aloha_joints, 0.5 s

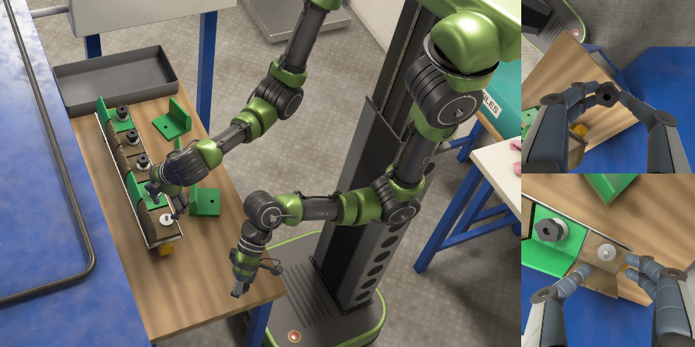R joints -25 14 84 -39 -93 -100, 546 -83 991, -1 1 -100, -50 86 1, 48, tips 0 -33 146, 12 32 146, -12 32 146. L joints -9 -6 113 -30 -80 -131, 465 216 1017, -1 0 -100, 75 66 0, 25, tips 0 21 144, 12 -21 146, -12 -21 146. Torso joints 816. Base. Camera 900 852 2438, -35 -51 -79, -89 44 11
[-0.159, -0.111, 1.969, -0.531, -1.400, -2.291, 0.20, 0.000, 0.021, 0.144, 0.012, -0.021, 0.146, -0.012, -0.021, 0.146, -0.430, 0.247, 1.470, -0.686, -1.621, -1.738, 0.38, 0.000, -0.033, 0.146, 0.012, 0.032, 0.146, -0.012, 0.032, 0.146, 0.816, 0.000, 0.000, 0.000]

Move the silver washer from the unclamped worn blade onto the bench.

[-0.159, -0.111, 1.969, -0.531, -1.400, -2.291, 0.08, 0.000, 0.000, 0.136, 0.012, -0.001, 0.139, -0.012, -0.001, 0.139, -0.422, 0.249, 1.301, -0.680, -1.486, -1.638, 0.38, 0.000, -0.032, 0.145, 0.012, 0.032, 0.146, -0.012, 0.032, 0.146, 0.816, 0.000, 0.000, 0.000]
